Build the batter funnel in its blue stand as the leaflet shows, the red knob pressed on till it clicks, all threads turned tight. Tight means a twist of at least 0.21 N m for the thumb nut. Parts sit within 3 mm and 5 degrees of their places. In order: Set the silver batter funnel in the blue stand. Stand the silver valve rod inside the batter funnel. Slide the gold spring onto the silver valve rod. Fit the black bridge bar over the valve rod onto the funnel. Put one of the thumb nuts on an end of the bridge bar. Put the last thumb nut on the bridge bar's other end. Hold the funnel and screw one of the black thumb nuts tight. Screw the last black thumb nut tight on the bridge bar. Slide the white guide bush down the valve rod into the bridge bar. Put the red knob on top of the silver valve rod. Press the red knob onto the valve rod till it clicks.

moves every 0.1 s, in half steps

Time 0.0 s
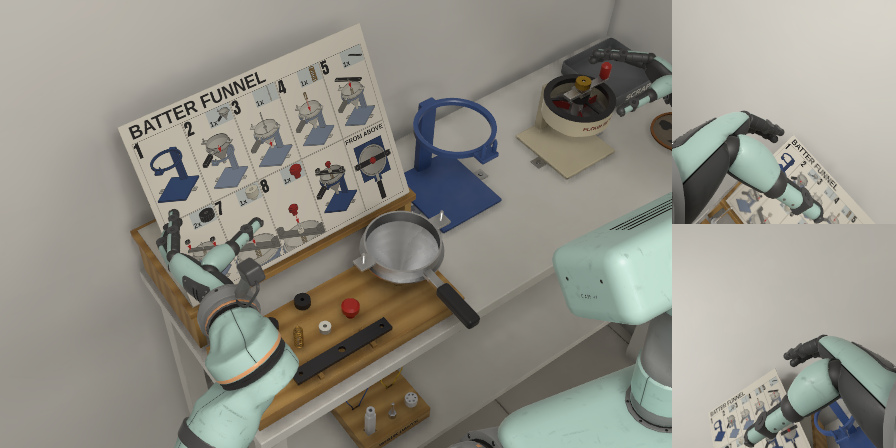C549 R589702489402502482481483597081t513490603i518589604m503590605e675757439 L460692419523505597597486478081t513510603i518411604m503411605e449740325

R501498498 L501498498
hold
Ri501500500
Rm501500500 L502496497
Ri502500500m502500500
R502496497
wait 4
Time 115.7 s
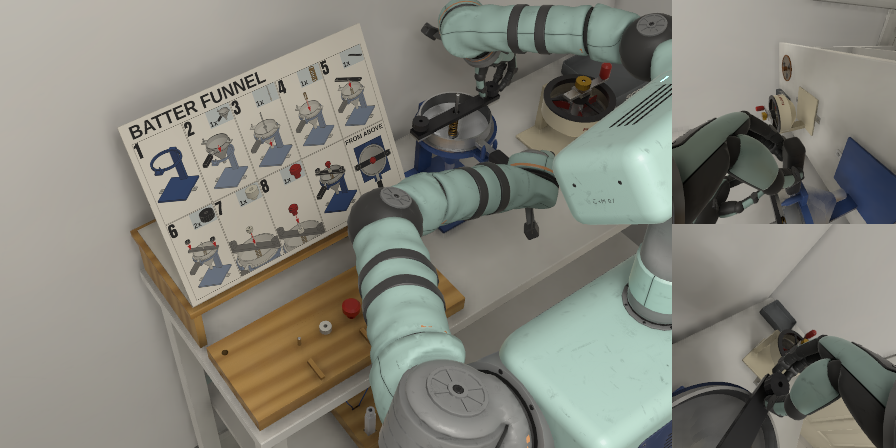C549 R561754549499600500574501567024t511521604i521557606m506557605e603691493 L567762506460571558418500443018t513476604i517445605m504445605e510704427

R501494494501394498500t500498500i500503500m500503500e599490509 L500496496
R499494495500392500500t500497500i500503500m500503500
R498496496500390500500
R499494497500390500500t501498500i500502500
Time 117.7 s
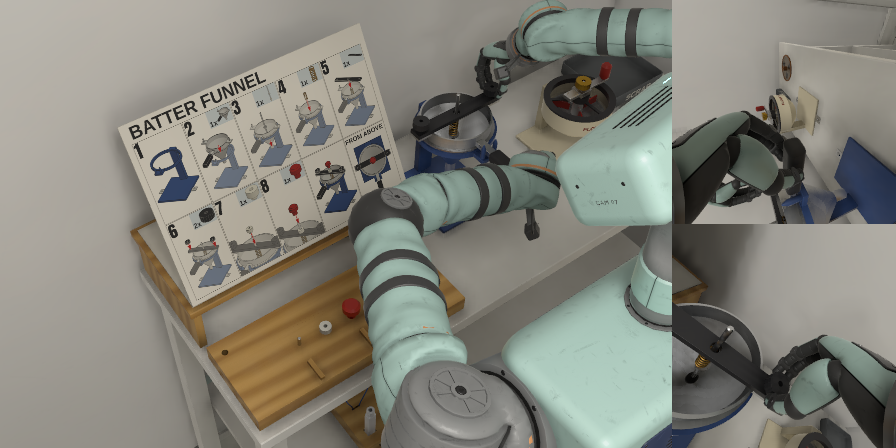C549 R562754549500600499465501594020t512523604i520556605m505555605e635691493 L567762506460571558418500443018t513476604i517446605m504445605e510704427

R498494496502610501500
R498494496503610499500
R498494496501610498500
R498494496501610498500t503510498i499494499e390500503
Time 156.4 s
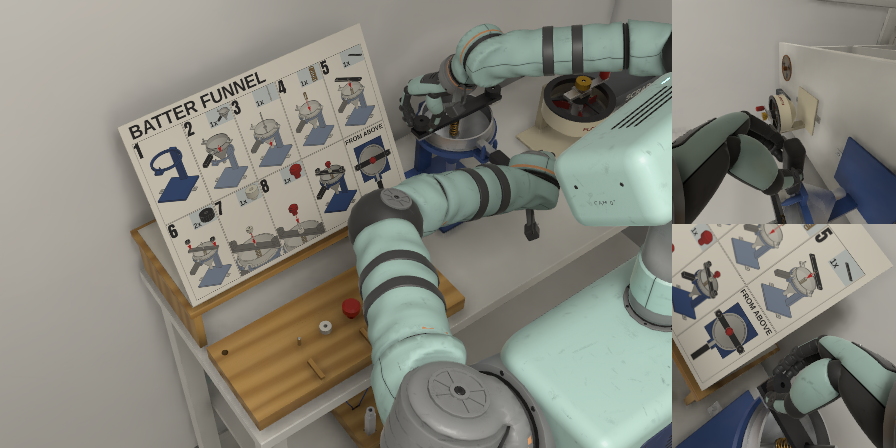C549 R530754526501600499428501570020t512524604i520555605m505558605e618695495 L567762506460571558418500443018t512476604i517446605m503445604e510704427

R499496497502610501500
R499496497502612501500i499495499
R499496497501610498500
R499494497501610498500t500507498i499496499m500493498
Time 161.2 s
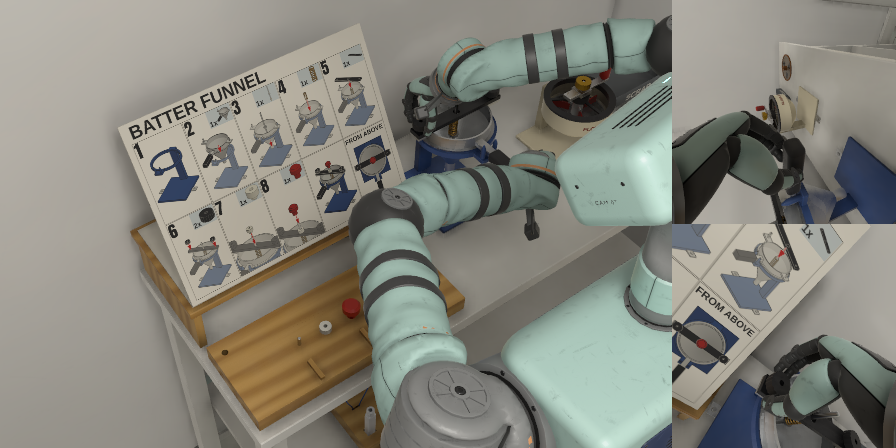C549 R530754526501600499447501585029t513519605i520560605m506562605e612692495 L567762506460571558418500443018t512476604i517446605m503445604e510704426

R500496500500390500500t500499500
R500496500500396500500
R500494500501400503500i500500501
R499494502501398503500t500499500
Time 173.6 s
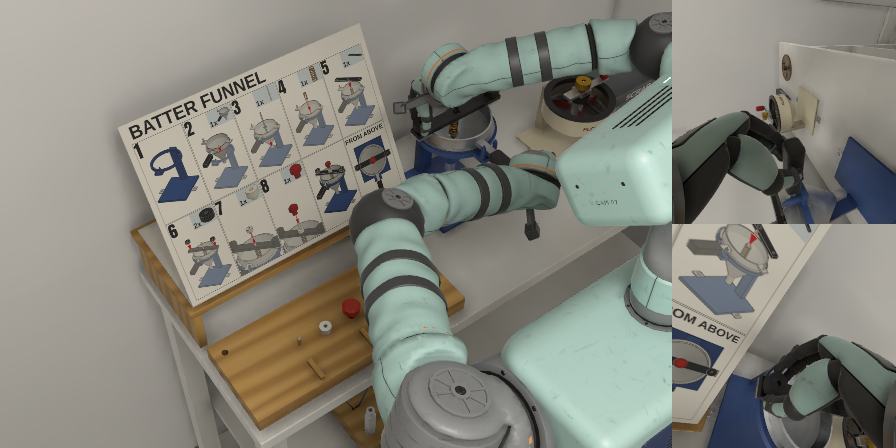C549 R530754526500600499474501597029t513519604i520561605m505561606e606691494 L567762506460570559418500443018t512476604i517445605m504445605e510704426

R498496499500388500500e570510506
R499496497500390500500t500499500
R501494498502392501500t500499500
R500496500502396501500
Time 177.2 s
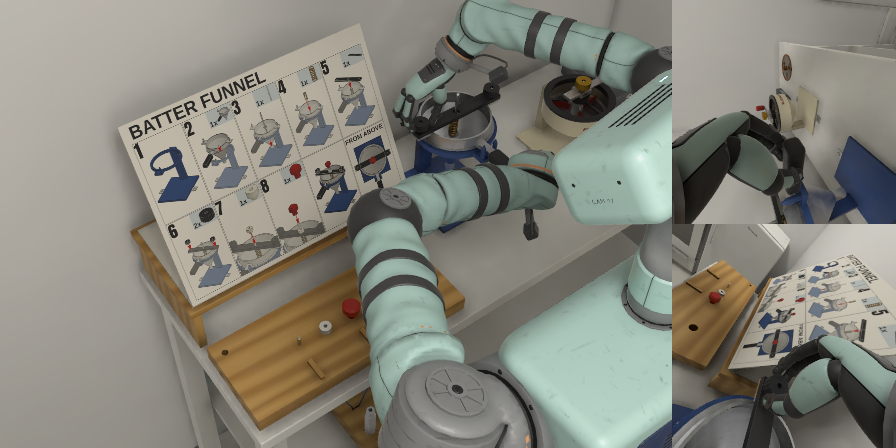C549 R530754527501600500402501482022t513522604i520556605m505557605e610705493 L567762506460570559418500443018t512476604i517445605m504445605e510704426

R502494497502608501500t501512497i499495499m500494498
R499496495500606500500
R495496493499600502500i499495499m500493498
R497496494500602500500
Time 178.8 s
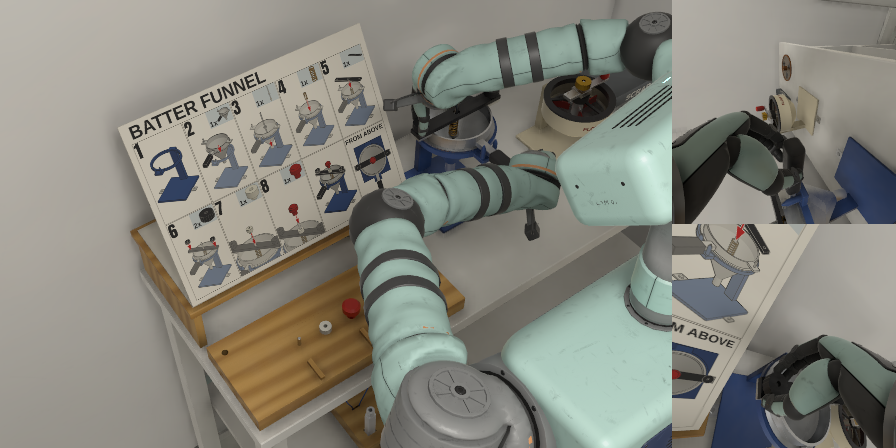C549 R530754527500600500487500599028t513520604i520560605m506561606e602690493 L567762506460570559418500443018t512476604i518445605m502445604e510704426

R499496497502388501500t500498500e582512511
R499496497500390500500 Lm501508497
R500496496498390499500
R501496498500394500500t499499500
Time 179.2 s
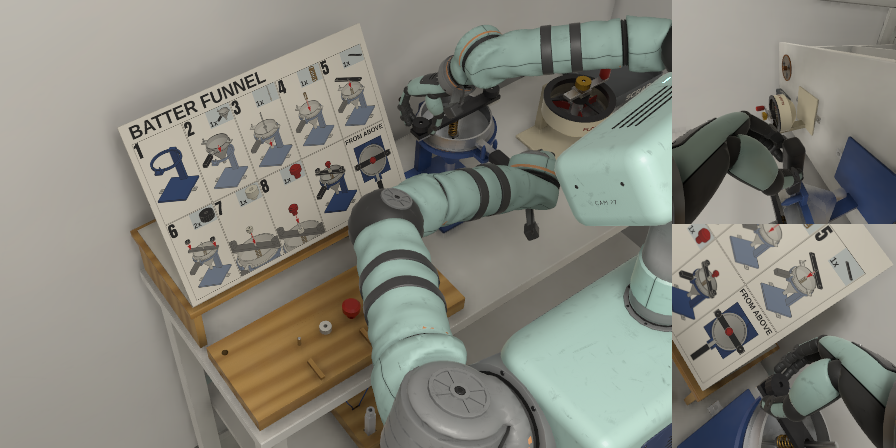C549 R530754526502600499417502556030t513518604i520561605m506562606e617692495 L567762506460571559418500443018t512476604i518445605m502445604e510704426

R499496502501400503500
R499496502499398502500
R498496499499392502500t500501500i500499500m500498500
R498496496501390503500t500504500i500495500m500494500
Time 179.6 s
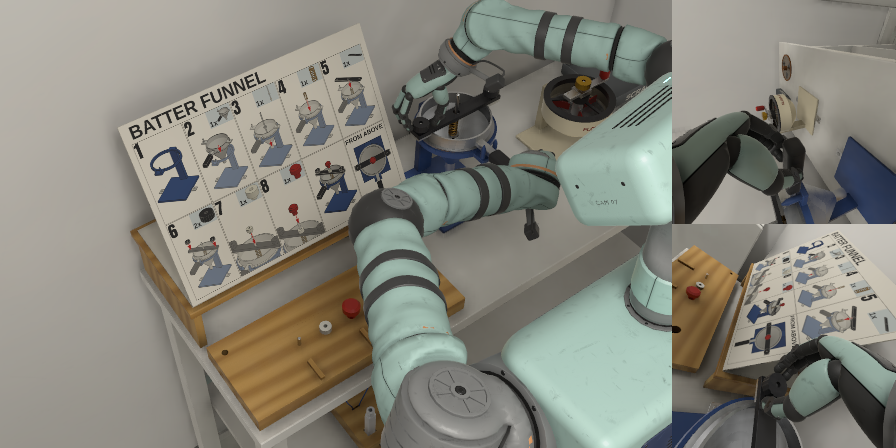C549 R530754527501600500402501480030t513518604i520560605m506561606e614702494 L567762506460571558418500443018t512476604i518445605m503445604e510704426

R499496495501392503500
R500496493500424500500t500504500i500495500m500494500
R500496493501468498500t500504500i500496500
Rt500503500i500499500m500498499
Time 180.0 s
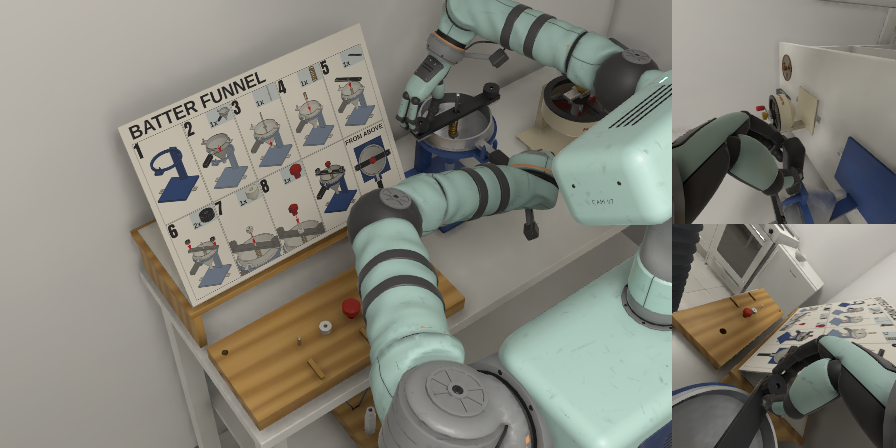C549 R530753527500600500421500439022t513520605i520556606m506556606e597704491 L567762506460571559418500443018t512476604i518445605m503445605e510704427

Rt500508498i499498499m500497498
R501498494500502500500t501512496i499495498m499495497
R500498496500534500500t501511497
R499496497501580498500t501512497i499493499m500493498
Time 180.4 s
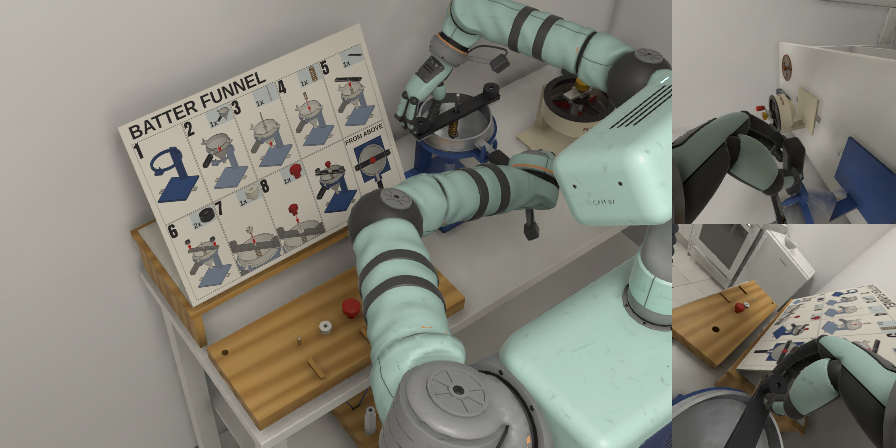C549 R530754527501600500410501456021t513522604i520555605m505555605e601705492 L567762506460571559418500443018t512476604i518445605m503445605e510704426

R502494497501602498500i499494499e603496514
R503494495502608501500
R499496495501606503500
R497496494501602503500
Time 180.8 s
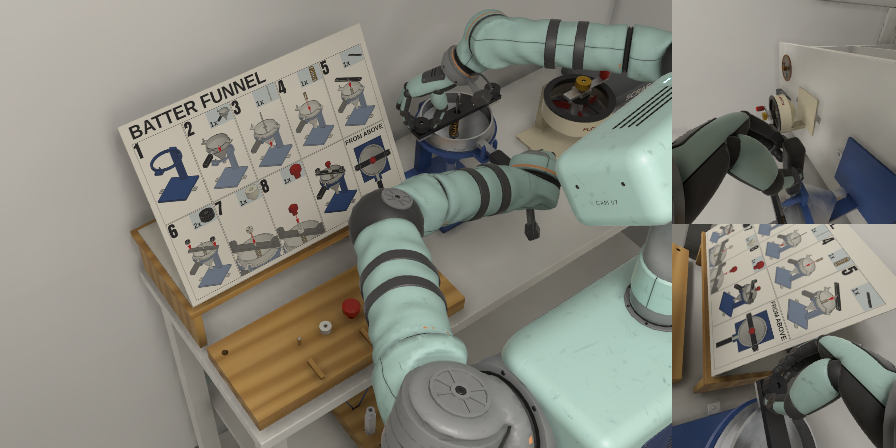C549 R530754527501600500406501534020t512522604i520555605m506556605e619700494 L567762506460571559418500443018t512476604i518445605m503445605e510704426

R499496495500602500500
R499496495500606500500
R498496496502610501500
R499496497502610501500
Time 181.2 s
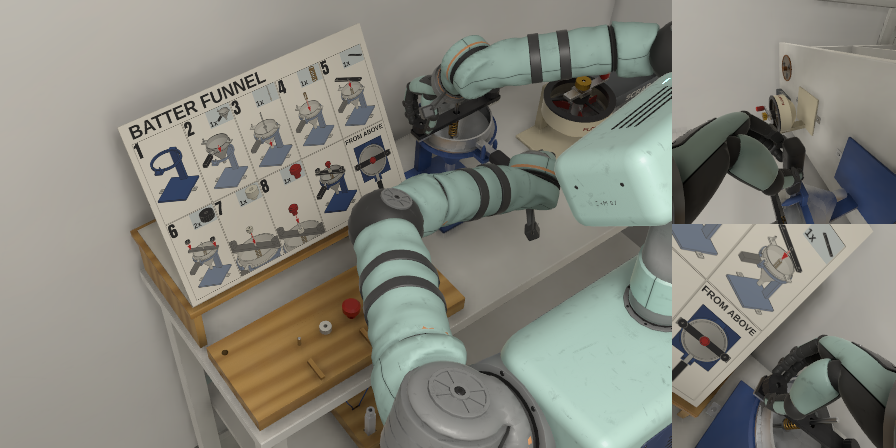C549 R530754527500600499460501592020t512522604i520555605m506556605e614694495 L567762506460571559418500443018t512476604i518445605m503445605e510704427

R499496497503610499500t501506499i499497499m500496499
R499496497501610498500t499500500i499500500m500500501e403486483
R499494497501560498500t500499500i500501500m500501500
R499494497503472499500t500499500i500502500m500502500
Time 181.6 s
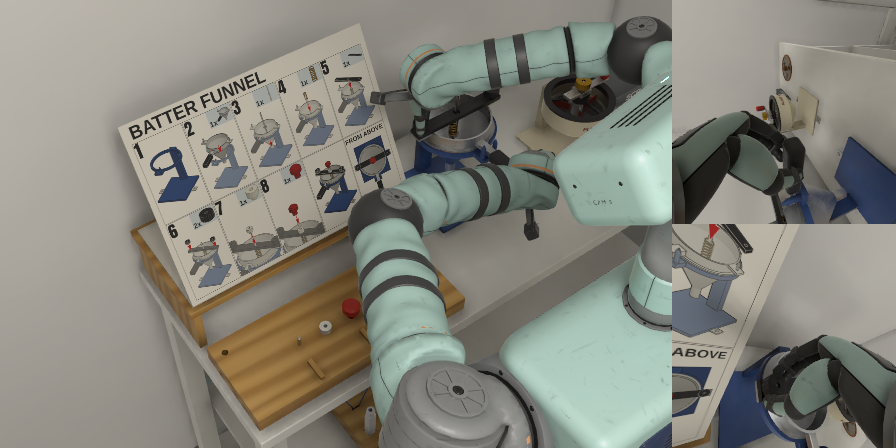C549 R529754527500600499512501599024t512521604i520557606m506557606e599691492 L567762506460571559418500443018t512476604i518445605m503444605e510704426

R500496496501412498500t500498500i500502500m500502499
R502496497500394500500t500497500i500503500m500503500
R499496497502390501500i500503500m500503500
R498496496502390501500
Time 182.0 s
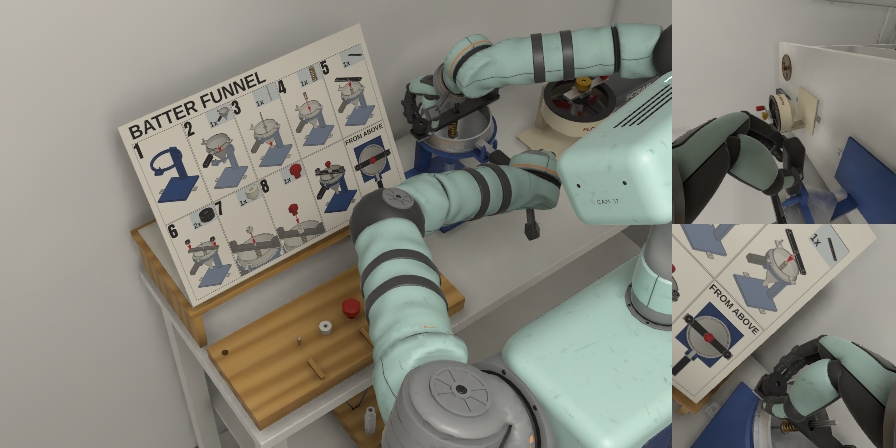C549 R530754526501600500436501577029t512518604i520560606m506560606e615694495 L567762506460570559418500443018t512476604i518445605m503445605e510704426

R499496497500392500500m500502500
R498494499499394502500 Lt501477491
R498494499499396502500t501500500
R498494499499394502500
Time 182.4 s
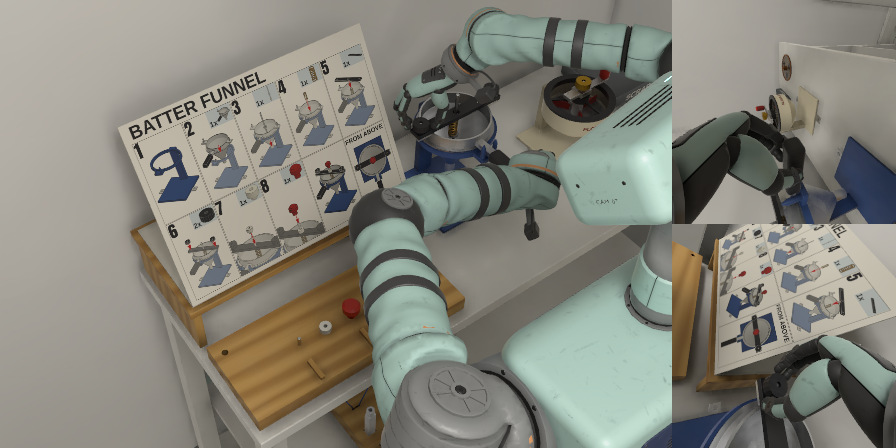C549 R530754527501600500400501507031t512518604i520561606m506562606e618700494 L567762506460571558418500443018t512476604i518445605m503445605e510704426

R499496497499392502500t501505500i500494499m499494499
R498498496501390503500
R497496494502430501500i500495500m500494500
R500496493501514498500t500501500i500501500m500496500
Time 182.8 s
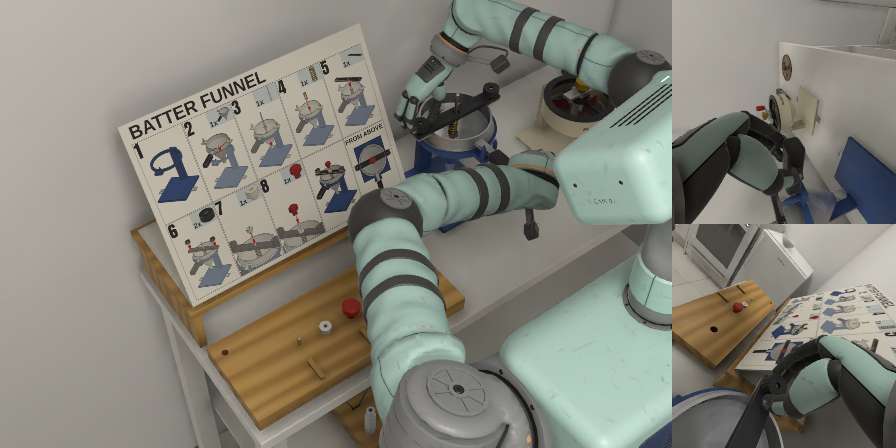C549 R529754527500600500412500452023t513520605i520556605m505556605e602706492 L567762506460571559418500443018t512476604i518445605m503444605e510704426

R500494496501576498500t500504499i499500500m500499499e583488512
R503496495500598500500t501509498i499498499m500498498
R503496495500602500500t501512497i499495499m500495498
R499496495502600501500m500494498
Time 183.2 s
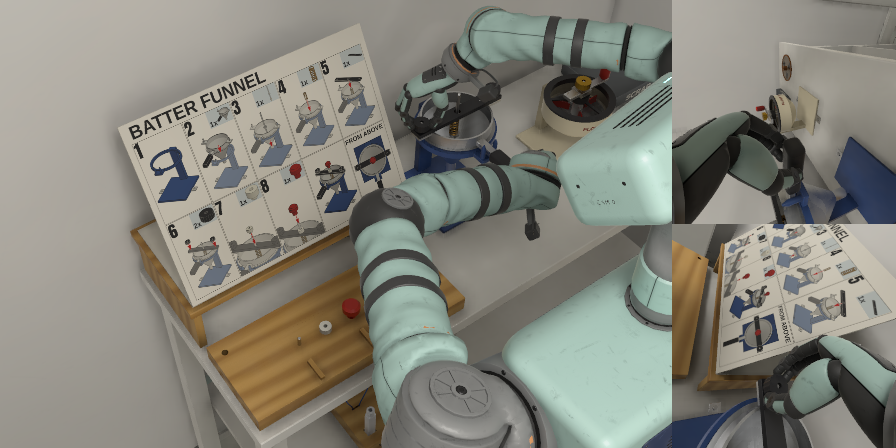C549 R530754527501600500403501523021t513523604i519556605m506557605e618700494 L567762506460570559418500443018t512476604i518445605m503445605e510704426

R496496495502600501500i500495499m499492498
R498494496500600500500i500495499
R499496495500602500500t502510498
R500496496502600501500
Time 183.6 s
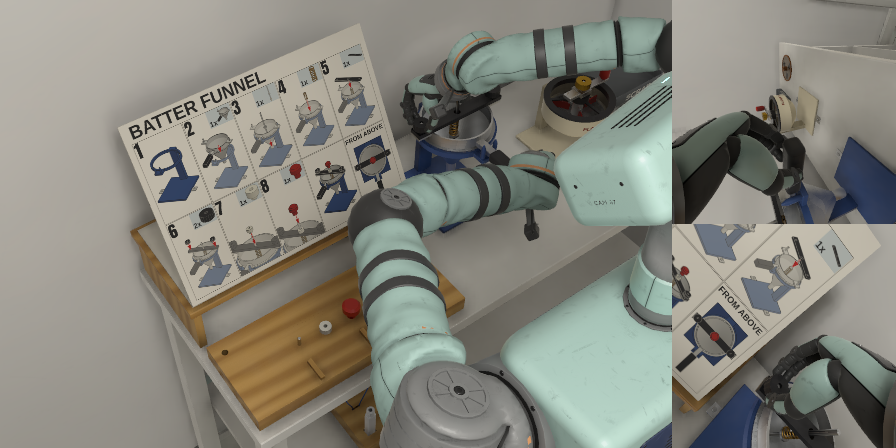C549 R530754527500600499446501584020t511524604i520556605m505558606e615692495 L567762506460571559418500443018t512476604i518445605m503445605e510704426

R499496497502600501500t502505499i499498499m500495498
R499496497501602498500t501500500i499500500m500499500e418486489
R500494496502564497500t502499500i499501500m500501500
R498494496504482498500t502498500i500501500m500503500
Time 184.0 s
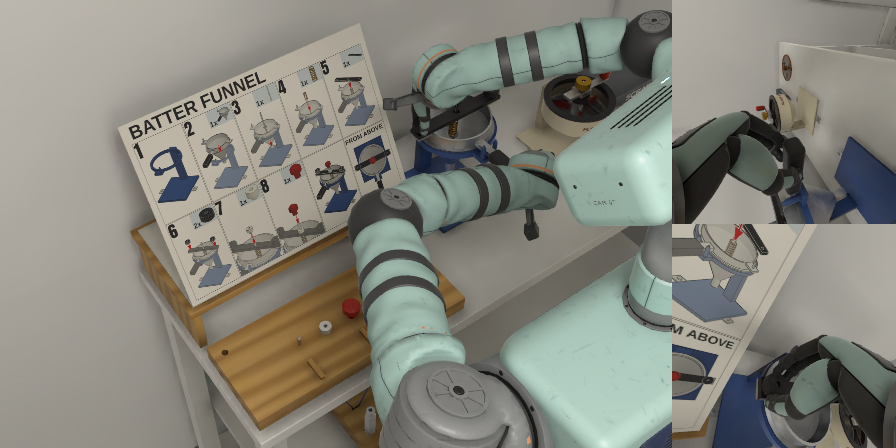C549 R529754527500600500494500600023t510522604i520558605m505558606e603689493 L567762506460571559418500443018t512476604i518445605m503444605e510704427

R499496497501422498500t502498500i500502500m500503500
R504496498500404500500t501498500i500502500m500503500
R502496497502400501500
R499496497502398501500
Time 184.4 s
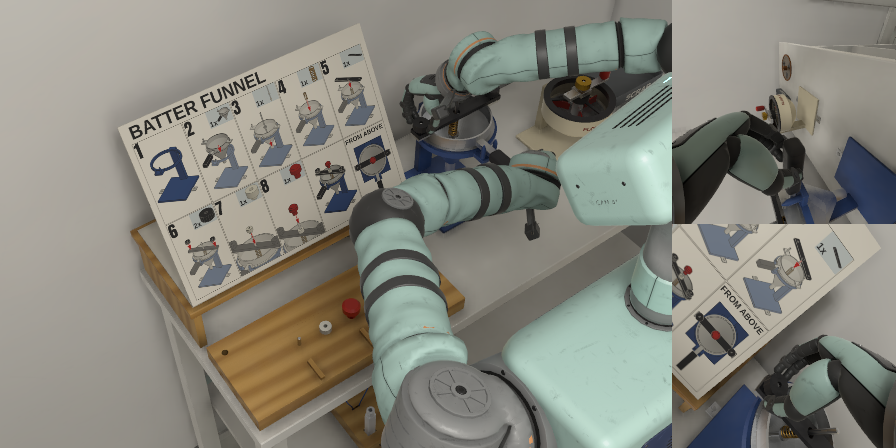C549 R530754527501600500429501571028t511520604i520560605m505561606e616692495 L567762506460570559418500443018t512476604i518445605m503445605e510704426

R499496497500398500500t500499500
R498494499500400500500t501498500i500501500
R498494499501400503500
R499496497499400502500
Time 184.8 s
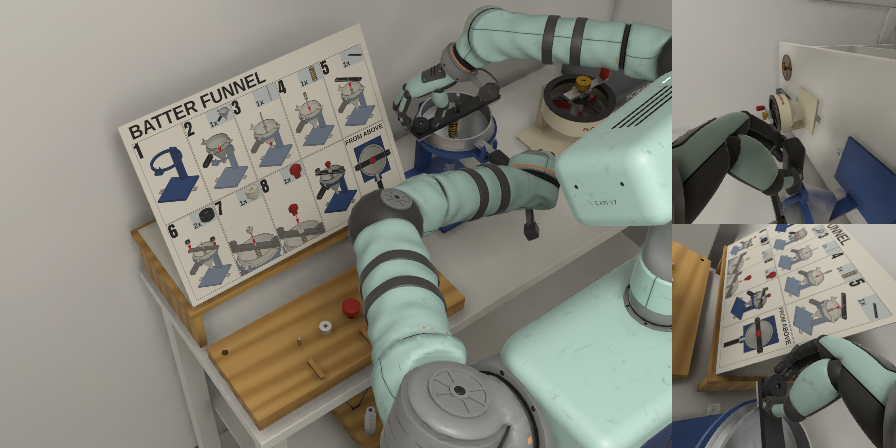C549 R530754527501600500400501502030t512519604i520560605m505562606e618699494 L567762506460571559418500443018t512476604i518445605m503445605e510704426

R499498497500398500500t501504500i500495500m500494499
R498496496502398501500i500495500
R499496495501418503500i500495500
R500496493500460500500t500500501i500499500m500496500
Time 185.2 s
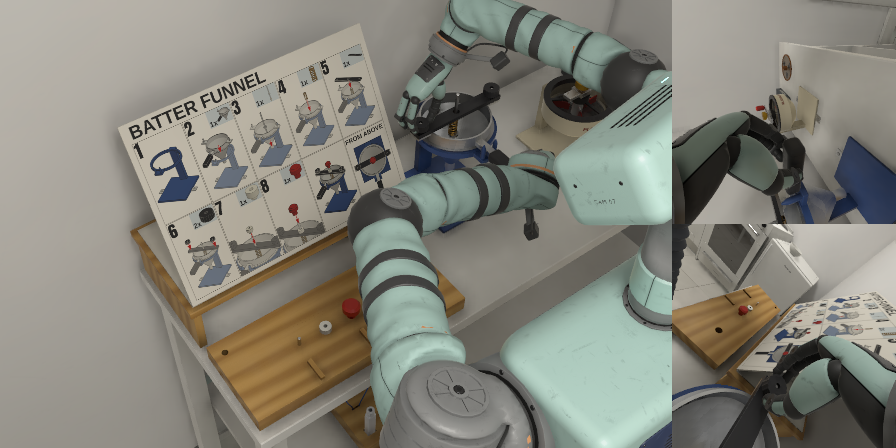C549 R529754527499600499419499441023t513521604i520556605m505557605e599705492 L567762506460571559418500443018t512476604i518445605m503444605e510704426

R501496494501488498500t500503500i500498500m500499500
Rt500509498i500497499m500498499
Rt500513496i499495498m500496498
R499496495501510498500t501516495i499493498m500493497
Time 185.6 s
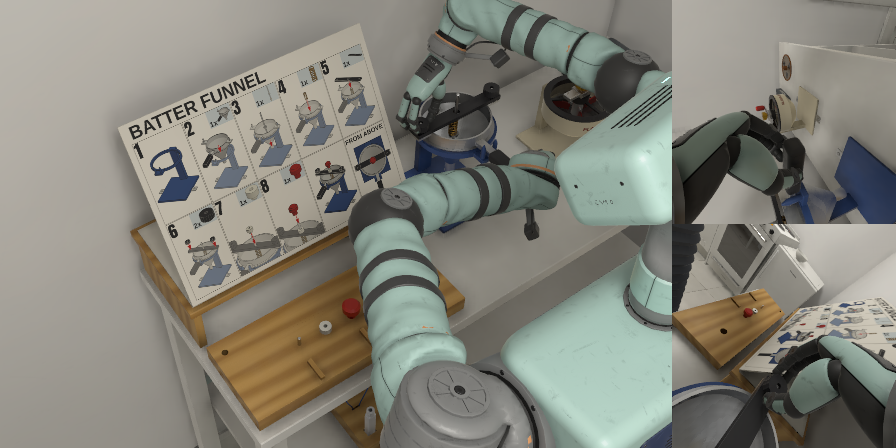C549 R530754527499600500420499440020t513523604i520555605m505556605e596705491 L567762506460570559418500443018t512476604i518445605m503445605e510704426

R499496495501526498500t500512497i499495499m500494498
R500496496500536500500i499495499
R500496496500540500500t502515496i499495499m500493498
R500496496500540500500t504517494i499494498m500492497
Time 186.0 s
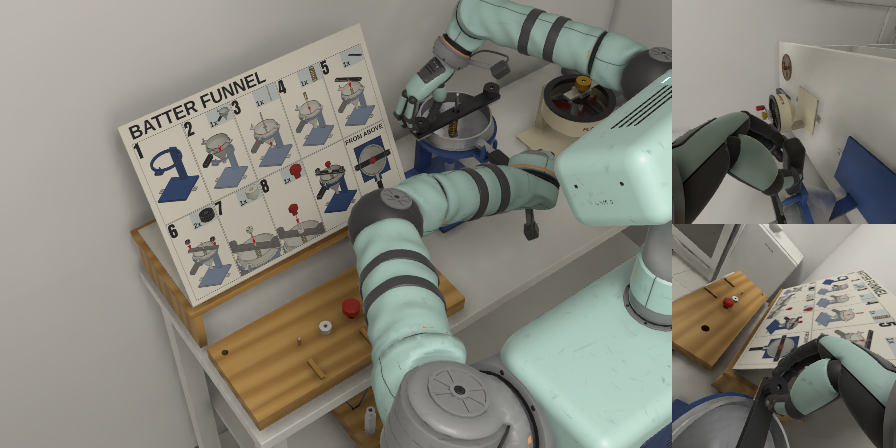C549 R530754527500600500407500463020t509523604i520554605m505557605e606705493 L567762506460570559418500443018t512476604i518445605m503445605e510704426

R499496497500540500500t506519494i499493498m499490497
R499496497500540500500i499494498m499490496
R499494497502540501500t507519494
R500494496502540501500t508519494
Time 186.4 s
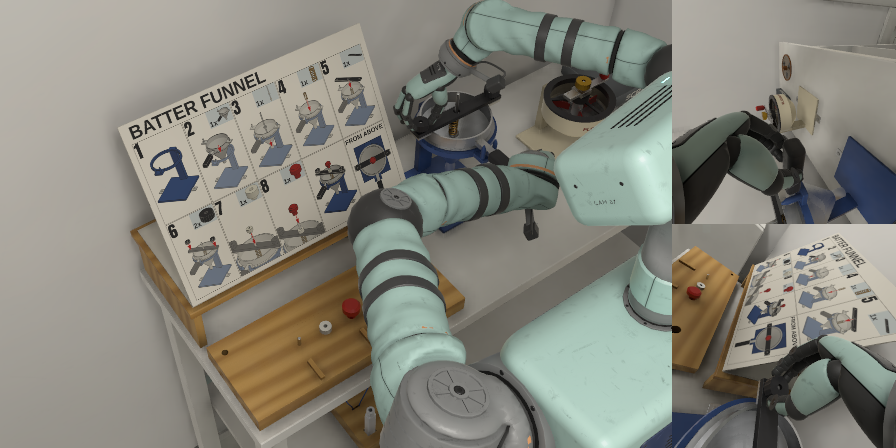C549 R530754527500600500400500493019t508523604i521553605m505557605e615703494 L567762506460571559418500443018t512476604i518446605m503445604e510704426

R500494496499540502500
R499496495499532502500e510480503
R499496495500518500500t511519494
hold
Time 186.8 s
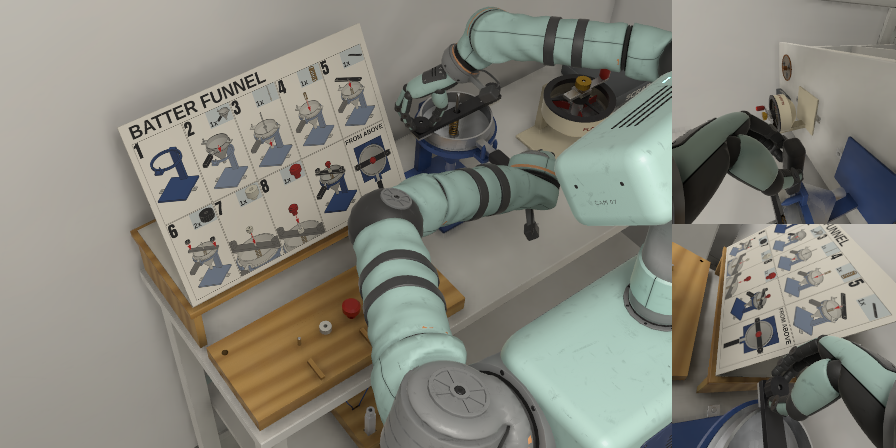C549 R530754527500600500401500512019t507523603i521553605m505557605e618700494 L567762506460571559418500443018t512476604i518446605m503445604e510704426

R499494497t513519494i498494498
hold
R499496497500494500500
R499496497500482500500t512517495m500493497
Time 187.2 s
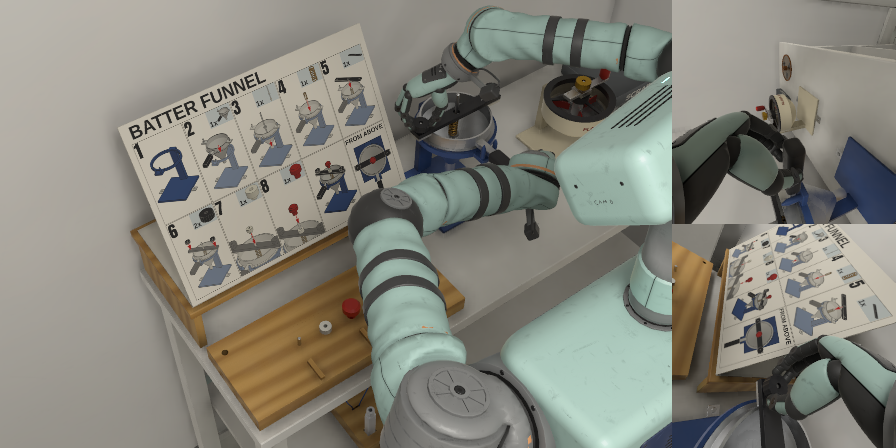C549 R530754527500600500400500507019t510523604i520555605m505556605e618700494 L567762506460571559418500443018t512476604i518446605m503445604e510704426

R500496496501474498500t512516495i498493498
R499496495501472498500
R500496496500472500500t509515495m500494498
R500498496500472500500
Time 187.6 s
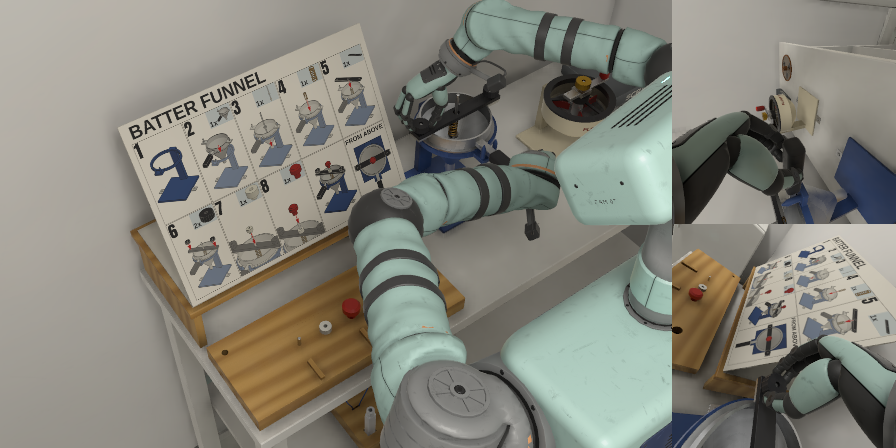C549 R530754527500600500401500485020t514523604i520556605m505555604e614703494 L567762506460571558418500443018t512476604i518446605m503445604e510704427

R500498496502478501500
R499496495502488501500t505514496
hold
Rt503514496m500496499
hold
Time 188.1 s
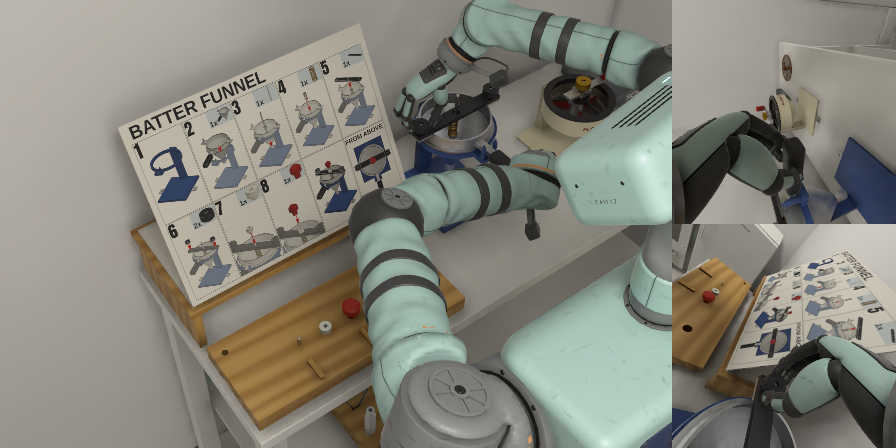C549 R530754527499600500403499477020t516523604i520556605m505555605e612704494 L567762506460571558418500443018t512476604i518445605m503445604e510704427

Rt502514496
R501496498m500496498 L497496498
R502496501t502511497i499493498m500497499
Rt502509497m500498499
Rt502508498i499493498
Rt501508498
hold
Rt501505499i499496499m500499499 Lt500487496i500510497m501505498
Rt500501500i500499500m500499500 Lt500499500i500501500m500501500
Rt500499500i500501500m500501500 Lt500501500i500499500m500499500
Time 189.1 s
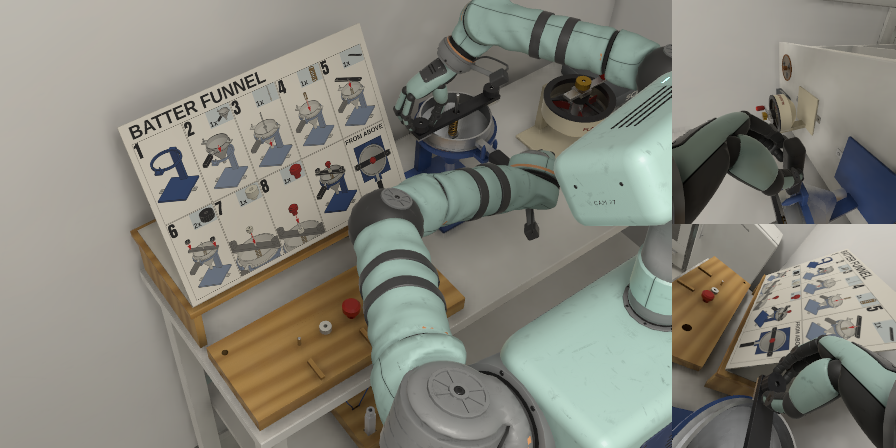C549 R530754527499600500403499477021t515523604i520558605m505556605e612704494 L567762506460571559418500443019t512477604i518445605m503444605e510704427

Rt500498500i500501500m500502500 Lt500501500i500498500m499498500
Rt500498500i500502500m500502500 Lt500501500i500498500m500498500
Rt501497500i500503500m500503500 Lt500502500i500498500m500497500
Rt501496500i500504500m500504500 Lt500509500i500492500m500492500
Ri500502500m500503500 Li500492500m500492500
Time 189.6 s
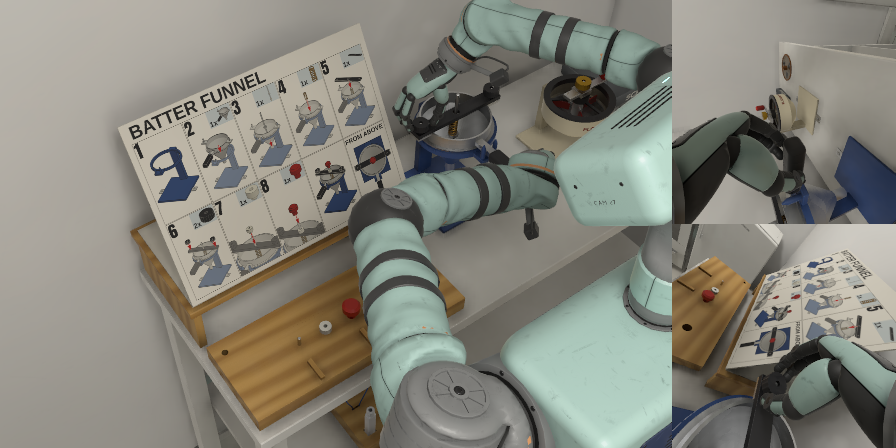C549 R530754527499600500403499477028t515519604i520561605m505559605e612704494 L567762506460570558418500443027t512480604i518441606m503440605e510704427

Rt499497500i500501500m500503500 Lm501495500
Rt498498500 Lm501498500
hold
Rt498499500
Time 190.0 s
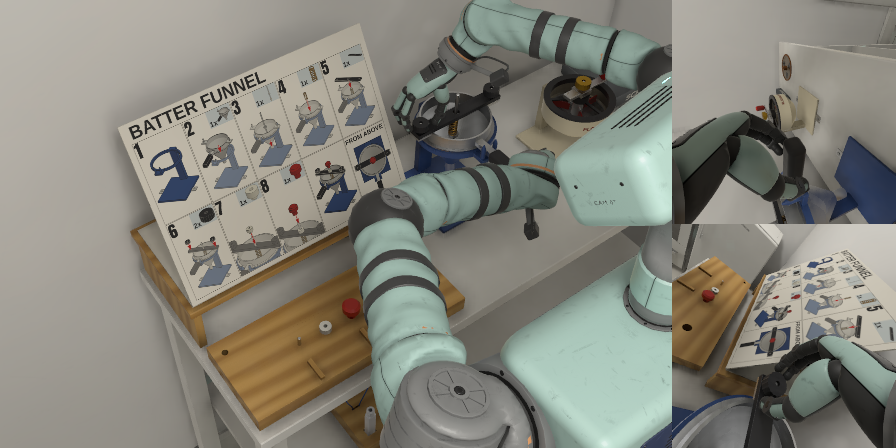C549 R530754527499600500403499477033t514517604i520562605m505562605e612704494 L567762506460570558418500443040t512487604i518435606m503435605e510704427

R500488496 L503490490
R500470496 L512476479
R503456490 L517464471
R508450479 L521458464
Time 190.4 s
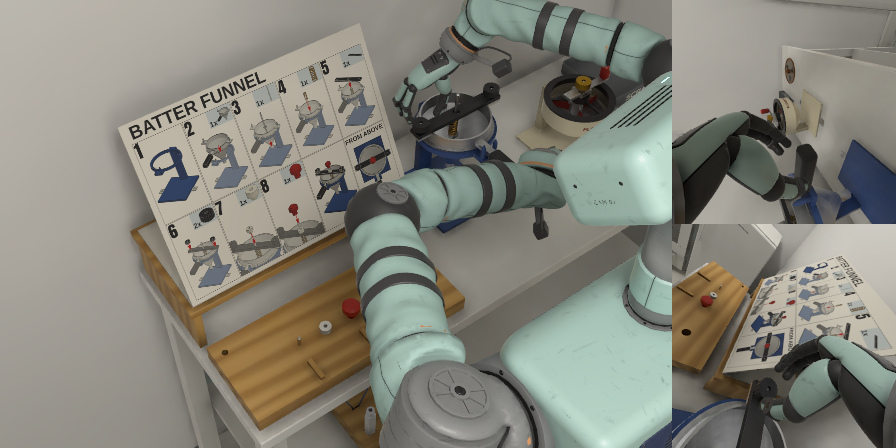C549 R530747526499600500403499477033t513516604i520562605m505562605e613702494 L570757502460570559418500443040t512487604i518434606m503435605e509702427

R507452472 L521458464
R507464476 L515468474
R505480484 L507480483
R501492491498500499500
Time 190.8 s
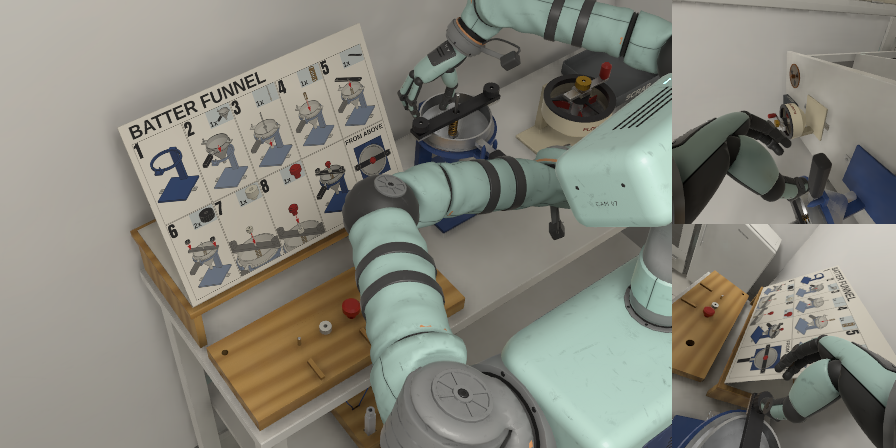C549 R532741522499600500403499477033t513516604i520562605m505562605e617698495 L573751497460570559418500443040t512487604i518434606m503435605e508699427

R499496497 L499496497
hold
hold
Ri500501500
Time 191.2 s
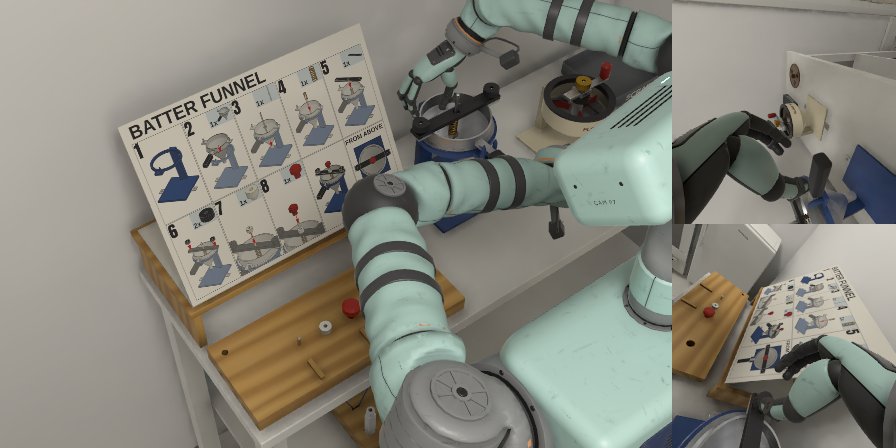C549 R532741523500600500403500477033t513516604i520562605m505562605e617698495 L573752498460571558418500443040t512487604i518434606m503435605e508699427

Rt500494501i499507501m500492496
Rt499485501i496517501m499482485
Rt500478500i496523499m500476469
Rt500478498i495520497m501482464
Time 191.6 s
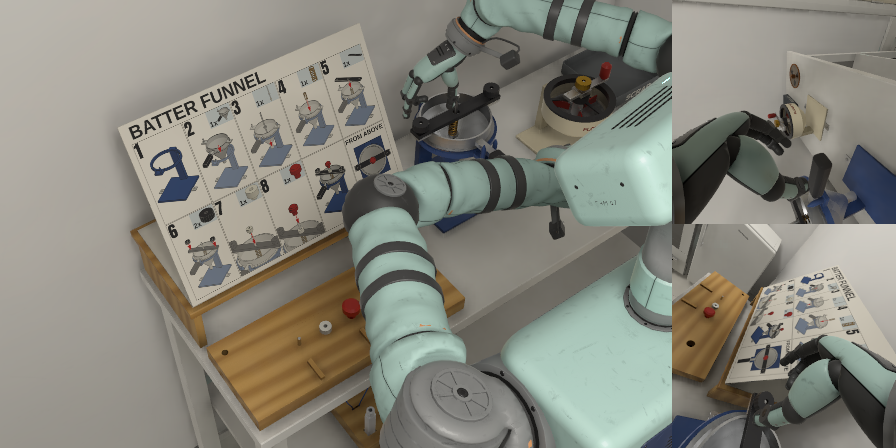C549 R532741523500600500403500477048t513500605i517582606m504541583e617698495 L573752498460570558418500443040t512487604i518434606m503435605e508699427

Ri495511497m501491476
Rm500499488
Rm500500495
Ri500501500
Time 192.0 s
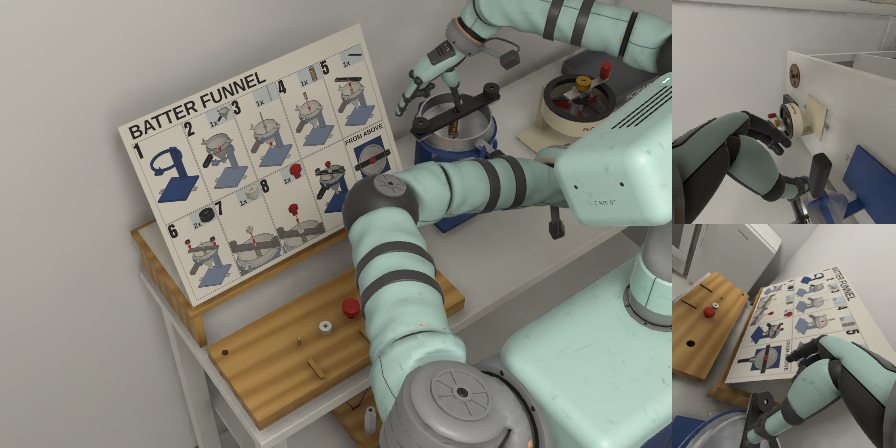C549 R532741523500600500403500477061t513490603i512589604m505537564e617698495 L573752498460570558418500443040t512487604i518434606m503435605e508699427

hold
Rm500500499
Rt500506502i500498501 L498498496
Rt500512502i500493502 L477498491500496500500
Rt500516501i500488501 L452500488500490500500e465496493
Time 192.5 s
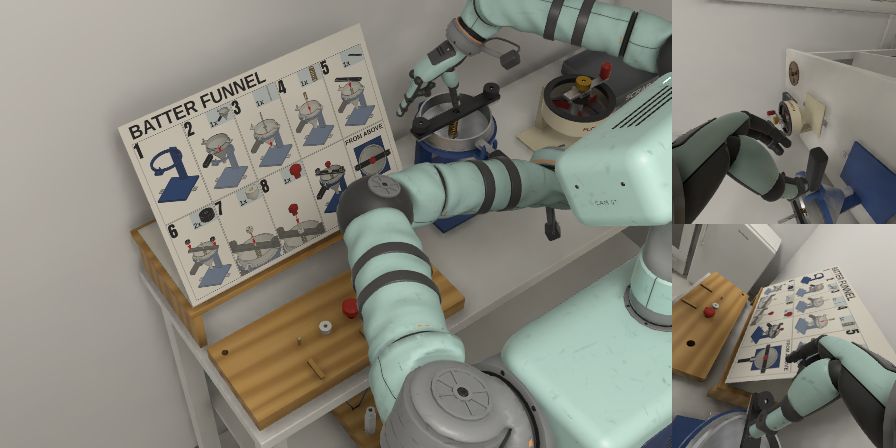C549 R532741523500600500403500477052t513497605i513585605m505537563e617698495 L570752497459571557419500441040t512487604i518434606m503435605e506699427

Ri500489501 L425502482500486500500e447496488
Rt500508499i500489500 L406502478500482500500e432500481
Rt500509500i500488500 L399502475500480500500e428502476
Rt500508500i500488500 L398504473500480500500e428500472
